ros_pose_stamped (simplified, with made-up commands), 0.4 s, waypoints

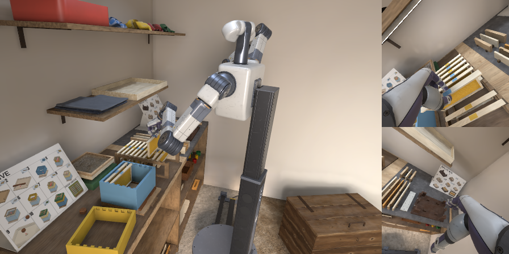R 412 -470 462, 0 0 -100, 100 0 0, 96, tips 15 -12 123, 21 106 124, 4 106 125, -13 107 122, -28 104 102. L 507 140 240, 0 0 -100, -96 -26 0, 2, tips 15 -35 124, 16 -60 125, 6 -44 65, -10 -41 58, -22 -41 52. Base. Camera -354 1207 835, 46 -81 -36, -86 -51 5
right_pose: {position: {x: 0.4118, y: -0.4700, z: 0.4618}, orientation: {x: 0.707, y: 0.707, z: 0.000, w: 0.000}}
right_gripper: {position: 0.0960}
right_thumb: {thumb_x: 0.0150, thumb_y: -0.0120, thumb_z: 0.1231}
right_index: {index_x: 0.0211, index_y: 0.1056, index_z: 0.1242}
right_middle: {middle_x: 0.0040, middle_y: 0.1063, middle_z: 0.1253}
right_ring: {ring_x: -0.0125, ring_y: 0.1067, ring_z: 0.1216}
right_little: {little_x: -0.0281, little_y: 0.1044, little_z: 0.1022}
left_pose: {position: {x: 0.5067, y: 0.1400, z: 0.2401}, orientation: {x: 0.794, y: -0.607, z: 0.000, w: 0.002}}
left_gripper: {position: 0.0023}
left_thumb: {thumb_x: 0.0150, thumb_y: -0.0347, thumb_z: 0.1242}
left_index: {index_x: 0.0156, index_y: -0.0596, index_z: 0.1254}
left_middle: {middle_x: 0.0063, middle_y: -0.0444, middle_z: 0.0649}
left_ring: {ring_x: -0.0098, ring_y: -0.0413, ring_z: 0.0577}
left_little: {little_x: -0.0219, little_y: -0.0411, little_z: 0.0522}
base: {forward: 0.0000, left: 0.0000, turn_left: 0.000}

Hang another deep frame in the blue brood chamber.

right_pose: {position: {x: 0.4113, y: -0.4695, z: 0.4622}, orientation: {x: 0.707, y: 0.707, z: 0.000, w: 0.000}}
left_pose: {position: {x: 0.4893, y: 0.2187, z: 0.2778}, orientation: {x: 0.794, y: -0.608, z: -0.001, w: 0.003}}
left_gripper: {position: 0.0002}
left_thumb: {thumb_x: 0.0157, thumb_y: -0.0411, thumb_z: 0.1225}
left_index: {index_x: 0.0165, index_y: -0.0535, index_z: 0.1236}
left_middle: {middle_x: 0.0062, middle_y: -0.0443, middle_z: 0.0647}
left_ring: {ring_x: -0.0099, ring_y: -0.0407, ring_z: 0.0579}
left_little: {little_x: -0.0216, little_y: -0.0411, little_z: 0.0521}
